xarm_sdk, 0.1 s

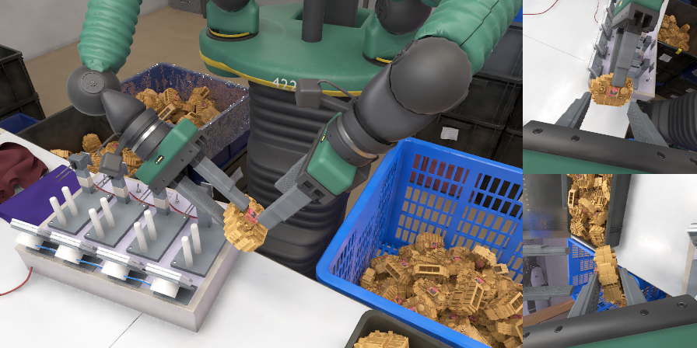R 571 53 252, -4 77 -63, 25 -61 -76, 34. L 572 128 296, 3 -58 -82, -100 -5 0, 62. Camera 962 275 685, -71 -31 -63, -40 92 -1
right.set_servo_cartesian([570.9, 52.9, 252.0, -129.9, -9.8, 10.7])
right.set_gripper_position(266)
left.set_servo_cartesian([572.0, 127.8, 296.4, -179.9, -35.3, -87.2])
left.set_gripper_position(481)

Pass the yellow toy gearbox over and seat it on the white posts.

right.set_servo_cartesian([570.9, 48.1, 251.7, -134.2, -15.7, 17.5])
right.set_gripper_position(189)
left.set_servo_cartesian([572.4, 127.4, 296.4, -180.0, -35.4, -87.4])
left.set_gripper_position(228)
